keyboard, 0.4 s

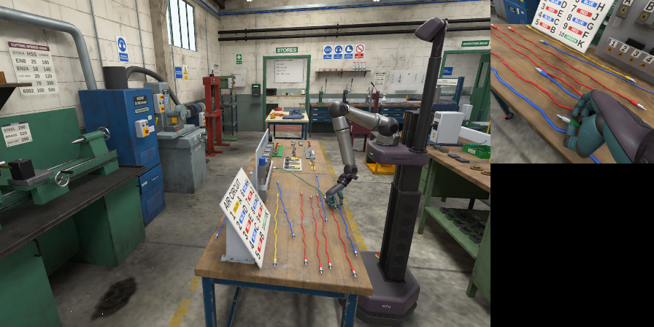R 494 705 1354, 3 94 -34, -100 0 -9, 6, tips 17 31 105, 18 62 106, 7 43 73, -10 40 66, -21 39 59. Base. Camera 709, -1 31 95, 100 2 0

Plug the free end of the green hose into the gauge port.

> a1 f9 z3 index -1 0 0
